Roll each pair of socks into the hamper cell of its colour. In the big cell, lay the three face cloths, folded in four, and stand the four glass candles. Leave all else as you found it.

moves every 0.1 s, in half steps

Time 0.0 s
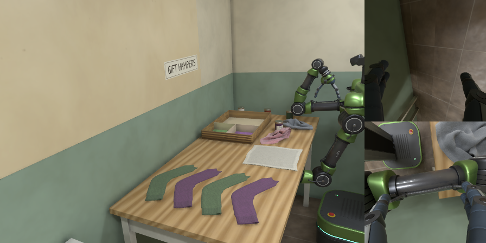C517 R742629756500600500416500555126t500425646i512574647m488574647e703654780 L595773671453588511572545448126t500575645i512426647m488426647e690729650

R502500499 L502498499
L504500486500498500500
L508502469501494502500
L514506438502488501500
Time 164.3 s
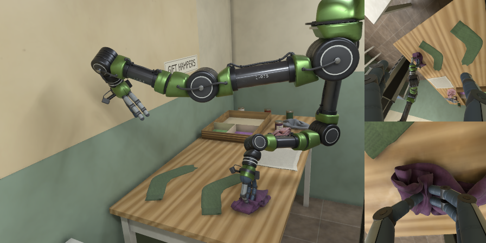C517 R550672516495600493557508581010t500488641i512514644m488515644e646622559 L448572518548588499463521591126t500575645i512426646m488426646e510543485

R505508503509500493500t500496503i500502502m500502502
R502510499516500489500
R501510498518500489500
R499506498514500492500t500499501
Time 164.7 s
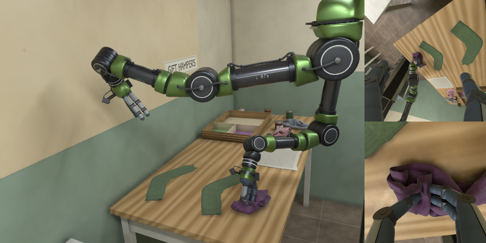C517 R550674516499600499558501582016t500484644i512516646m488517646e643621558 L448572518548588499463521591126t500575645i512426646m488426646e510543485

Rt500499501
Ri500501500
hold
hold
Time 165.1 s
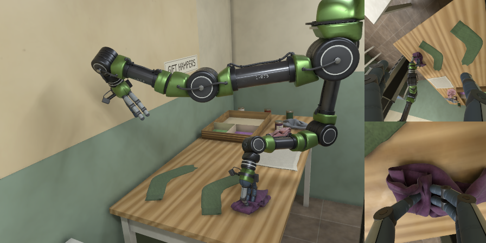C517 R550674516502600503557497582016t500484645i512517646m488517646e641621557 L448572518548588499463521591126t500575645i512426646m488426646e510543485

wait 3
Rt500498501
hold
hold
R501500498t500501500i500498500m500499500
R499500496t500508497i500493498m500493498
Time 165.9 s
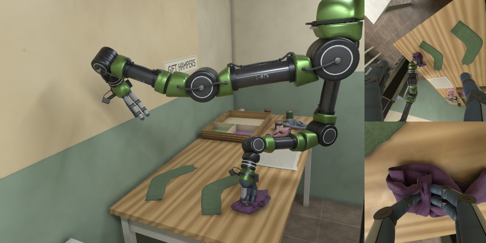C517 R550674516502600503557497582016t500484645i512517646m488517646e641621557 L448572518548588499463521591126t500575645i512426646m488426646e510543485

R498500492t500516493i500487496m500487496
R498500492t500520489i500483493m500483493
R498500492501500498500t500516492i500486495m500486495
R498500494i500488495m500487495
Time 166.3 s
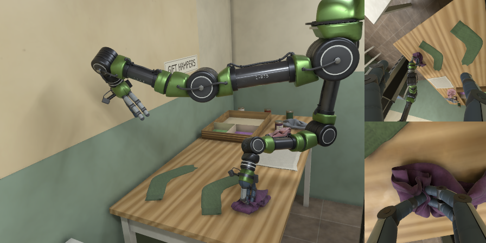C517 R549675515502600503557497582000t500494640i512508643m488509644e640621556 L448572518548588499463521591126t500575645i512426646m488426646e510543485

R498500492
R496500493t500513494
R496498493502500499500i500488495
R496498493m500487494
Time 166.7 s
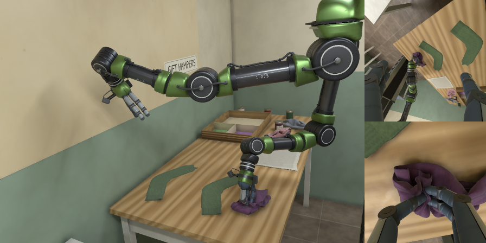C517 R548675514503600503557495582000t500494641i512508644m488509644e639620556 L448572518548588499463521591126t500575645i512426646m488426646e510543485

Rt500513493
Rt500514493
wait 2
Ri500487495
hold
Rm500486494
Ri500487494
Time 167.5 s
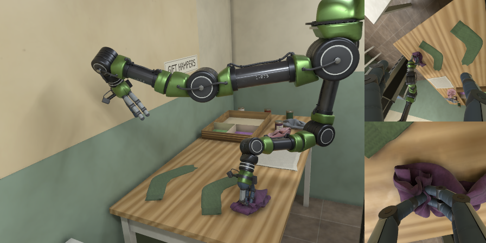C517 R548675513503600504557495582000t500494641i512508644m488508645e638620555 L448572518548588499463521591126t500575645i512426646m488426646e510543485

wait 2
R501494498t500515492
R499488496499500502500
R497480490495498504500
R494472487493498504500
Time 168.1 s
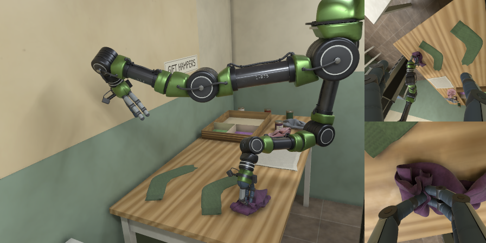C517 R547673512502600503557496582000t500495641i512508644m488508645e638620555 L448572518548588499463521591126t500575645i512426646m488426646e510543485

R491470484491498507500
R488470480491498507500
R485474477490496507500
R485478475488496508500
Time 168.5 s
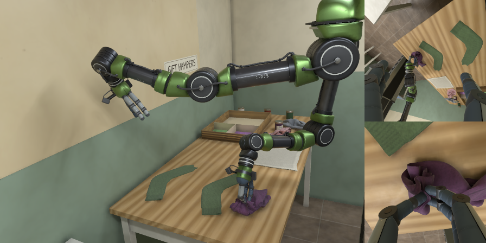C517 R545668509499600498556503583000t500495641i512508644m488508645e637620555 L448572518548588499463521591126t500575645i512426646m488426646e510543485

R482480474486498510500
R482482472484498511500
R482488472482498511500
R482492472482498511500
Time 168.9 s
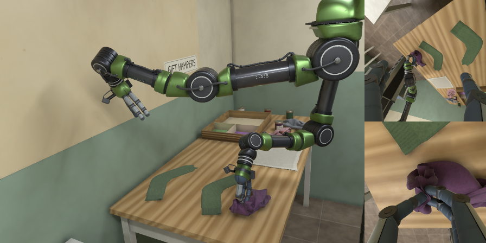C517 R542666504493599489554513583000t500495641i512508644m488508644e636620555 L448572518548588499463521591126t500575645i512426646m488426646e510543485

R482500472480500512500
R480504472479500514500
R482508472477500515500i500487494
R482510474477500515500
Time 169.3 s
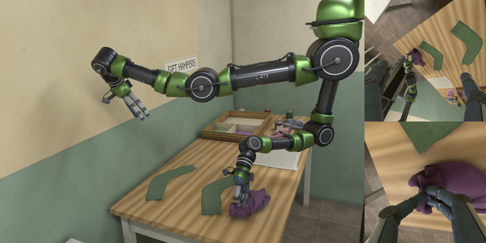C517 R538667499486597478553526581000t500495641i512508644m488508644e637620555 L448572518548588499463521591126t500575645i512426646m488426646e510543485

R488512480474500518500
R492512488472500518500
R499514498471500521500
R505514505469500521500
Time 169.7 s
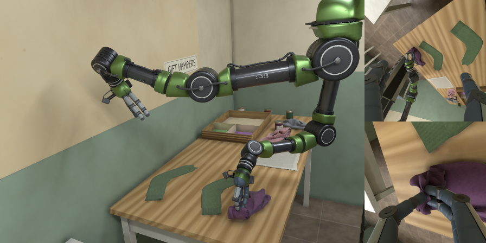C517 R536669497477590464549543576000t500495641i512507644m488508644e640621556 L448572518548588499463521591126t500575645i512426646m488426646e510543485

R510514512469502521500
R511514516468502519500
R512514520468502519500
R514514521470500519500
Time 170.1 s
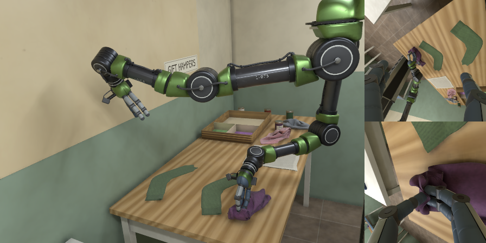C517 R537671499468580449544560567000t500495641i512507644m488508644e646622559 L448572518548588499463521591126t500575645i512426646m488426646e510543485

R514510521474500518500
R513506517479500514500
R508502512486502510500
R506502507
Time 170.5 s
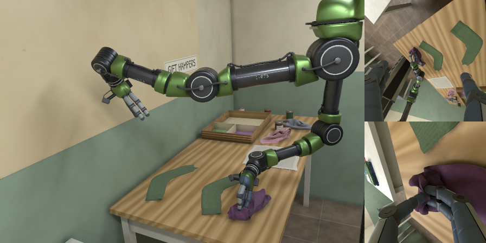C517 R539672501462571441539570560000t500495641i512507644m488508644e649622560 L448572518548588499463521591126t500575645i512426646m488426646e510543485

hold
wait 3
Rt500511494i500491495m500490495
Rt500495501i500505500m500505500
Rt500476504i500522502m500522502
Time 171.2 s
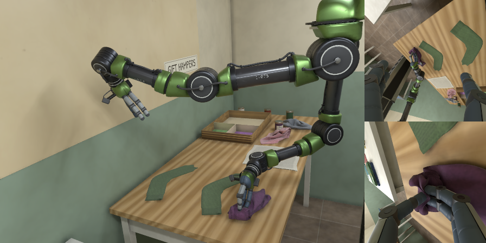C517 R539672501461571441539571559000t500494641i512508644m488508644e650622561 L448572518548588499463521591126t500575645i512426646m488426646e510543485

Rt500472504i500524502m500524502
Rt500475503i500525502m500523502
Ri500521501m500517501
Ri500519501m500515501
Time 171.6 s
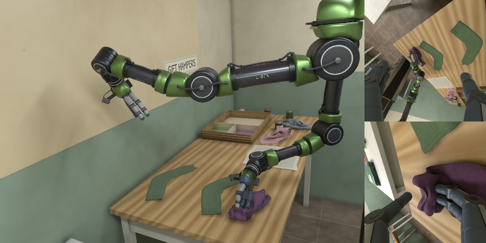C517 R539671501461571441539571559046t500465646i512528645m488529646e650622561 L448572518548588499463521591126t500575645i512426646m488426646e510543485

Ri500518501m500514501
Ri500518501m500514501
Ri500518501
Ri500518501m500514501
Ri500519501
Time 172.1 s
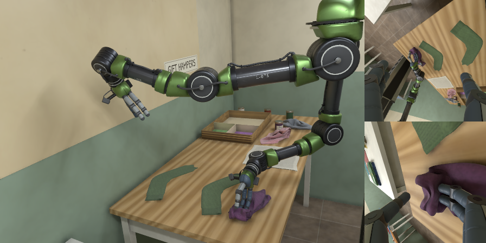C517 R538671501461570441539571559052t500463646i512532645m488533646e649622560 L449572518548588499463521591126t500575645i512426646m488426646e510542485

R507508502507498494500i500519501m500514501
R507504504519498486500i500519502m500514501
R508500506531498479500i500520502m500514501
R508500508541500474500i500519501
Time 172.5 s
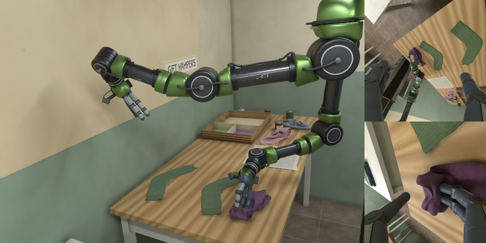C517 R539670501465577446541564565056t500463646i512535646m488537646e649622560 L448572518548588499463521591126t500575645i512426646m488426646e510542485

R508500508544502471500
R508500508544502471500
R507500509544502471500i500512500m500504500
R507502509544502473500i500507500m500501500
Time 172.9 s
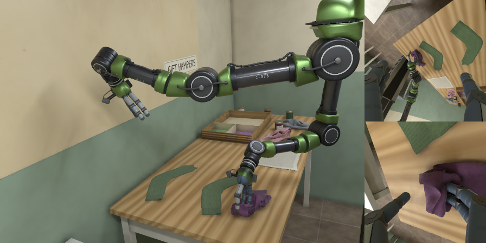C517 R540671503479592466550540577065t500463646i512546647m488545647e644622559 L448572518548588499463521591126t500575645i512426646m488426646e510543485

R504502507544502473500i500503500m500498500
R504502507544502473500i500498501m500493500
R504502505544500473500i500495501m500491500
R504502505544500473500i500490500
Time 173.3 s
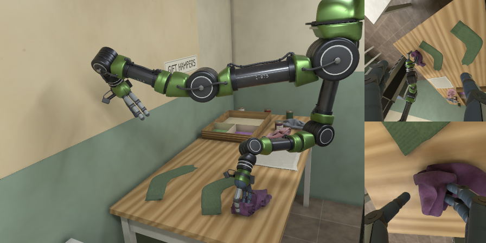C517 R541672504493599489554513583063t500463646i512547647m488540647e636620555 L448572518548588499463521591126t500575645i512426646m488426646e510543485

R503504503544500471500i500490500
R502506501544500471500i500492499m500498500
R503506503539500475500
R505504505531500483500
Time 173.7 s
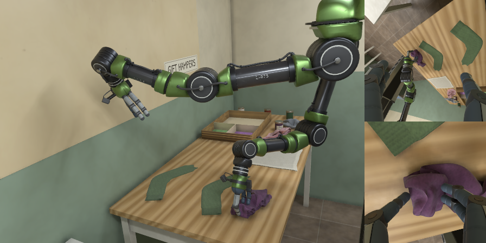C517 R541673505509599513554484583056t500463646i512537647m488536647e625616548 L448572518548588499463521591126t500575645i512426646m488426646e510543485

R506502507518500489500i500499500
R508500506509500495500
R508500506
R505500505
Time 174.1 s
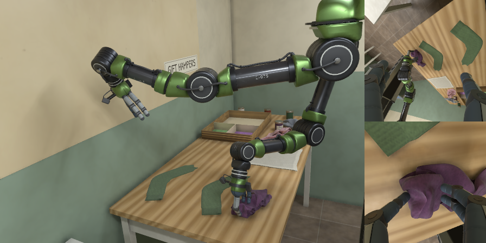C517 R542673506514597521553475581056t500463646i512536647m488536647e623615546 L448572518548588499463521591126t500575645i512426646m488426646e510543485

hold
hold
hold
R502496501503500497500t500502500i500499500m500498500
R502492501509500495500t500506499i500495499m500495499
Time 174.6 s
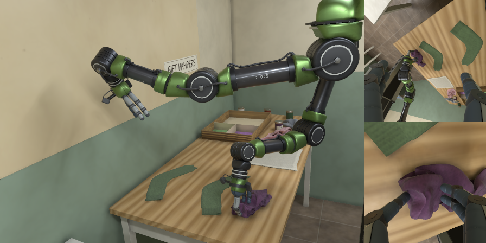C517 R542673507514597521553475581055t500463646i512536647m488536647e622615546 L448572518548588499463521591126t500575645i512426646m488426646e510543485

R502488501516500491500t500502500i500498500m500498500
R502486499520500488500t500507498i500495499m500495499
R501486496523500485500t500499500i500500501m500500501
R499486488523500485500m500501500
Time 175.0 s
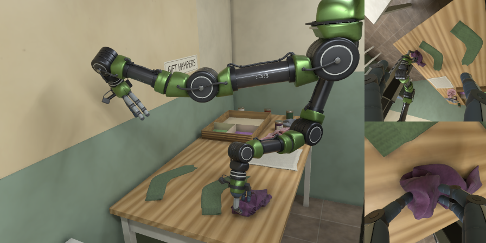C517 R542672507520593530551464578046t500469645i512532646m488532646e618612543 L448572518548588499463521591126t500575645i512426646m488426646e510543485

R496488485521500486500i500501500m500501500
R493490481518500489500
R493496481507500496500
R493502483499500502500
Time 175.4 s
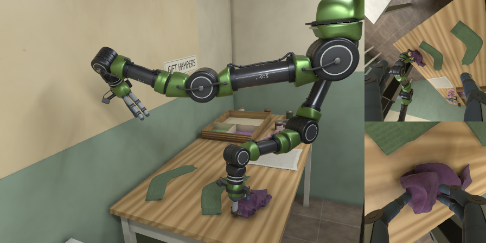C517 R541670504526588539548453574049t500466645i512533646m488533647e611608537 L448572518548588499463521591126t500575645i512426646m488426646e510543485

R497508488488500508500
R500512492482500511500
R501514496477500515500
R502514499475500515500
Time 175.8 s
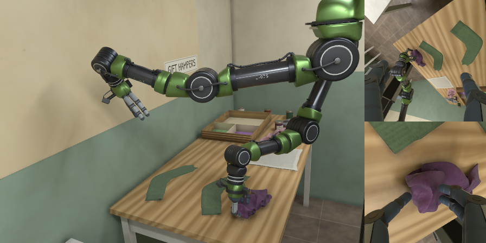C517 R540672502521592532550461577049t500466645i512533646m488533647e614610539 L448572518548588499463521591126t500575645i512426646m488426646e510543485

R502514501474500518500
R502514501474500518500
R502512501477500515500
R502508501482500511500
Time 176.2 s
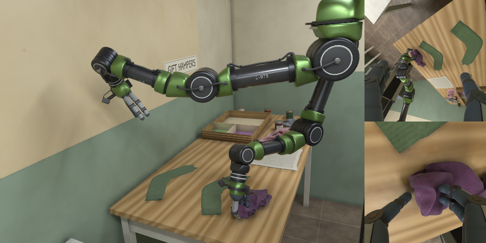C517 R540675502513597519553477582049t500466645i512533646m488533647e620614544 L448572518548588499463521591126t500575645i512426646m488426646e510543485

R502504501490500507500
hold
hold
hold
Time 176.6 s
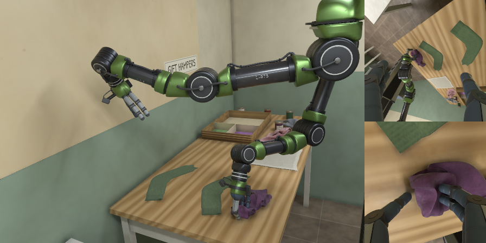C517 R540675502510598515554482583049t500466645i512533646m488533646e622615546 L448572518548588499463521591126t500575645i512426646m488426646e510543485

R505500503t500504500i500496500m500496500
R505500505502500499500t500505500m500495500
R506500507503500497500t500505500i500496500m500495500
R506500507505500496500t500505500i500496500m500495500
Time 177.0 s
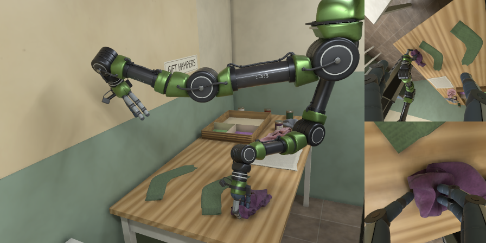C517 R541676503510598516553481582041t500471645i512529646m488528647e623615546 L448572518548588499463521591126t500575645i512426646m488426646e510543485

R506500507505500496500t500505500i500496500m500495500
R506498507505500496500t500505500i500496500m500495500
R506498507507500496500t500505500i500496500m500495500
R506498507509500495500t500505500i500496500m500495500
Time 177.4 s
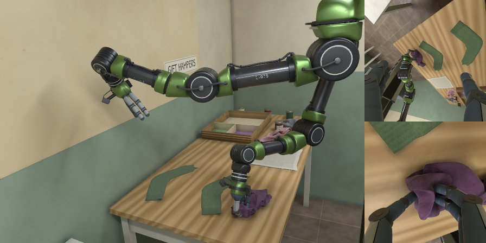C517 R541675504513597519553477582030t500477645i512525646m488523647e622615545 L448572518548588499463521591126t500575645i512426646m488426646e510543485

R506500507509500495500t500505500i500496500m500495500
R506500507510500493500t500505500i500496500m500495500
R508500506512500492500t500505500i500496501m500495500
R508500506514500492500t500505500i500496501m500495500
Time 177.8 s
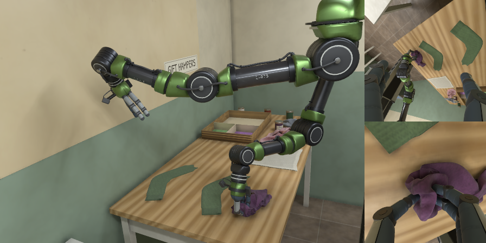C517 R542676505516595525552470580019t500483645i512520647m488518647e620614544 L448572518548588499463521591126t500575645i512426646m488426646e510543485

R506500507516500489500t500505500i500496500m500495500
R506500507520500488500t500505500i500495500m500494500
R504500505523500485500t500505500i500495500m500494500
R505500505527500484500t500505500i500495500m500494500
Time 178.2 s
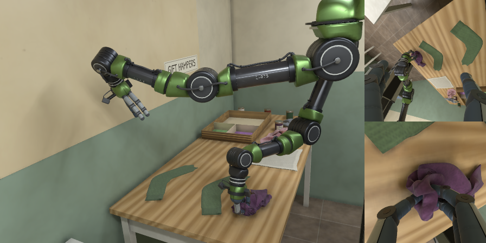C517 R543676506523591535549458576010t500487646i512516647m488513647e616611541 L448572518548588499463521591126t500575645i512426646m488426646e510543485

R505500503521500488500t500506500i500494500m500493500
R505500503512500492500t500506500i500494500m500492499
Rt500502499i500493499m500491498
Ri500492499m500495498
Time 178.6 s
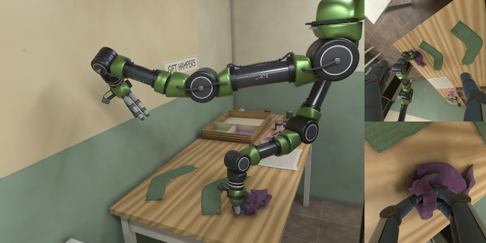C517 R543676506527587542547450573007t500488647i512513648m488511649e612608537 L448572518548588499463521591126t500575645i512426646m488426646e510543485

Ri500492499
Ri500492499
Ri500496498m500495498
Rt500512495i500489495m500488495
Rt500521490i500483492m500482492
Rt500527485i500478489m500477489
hold
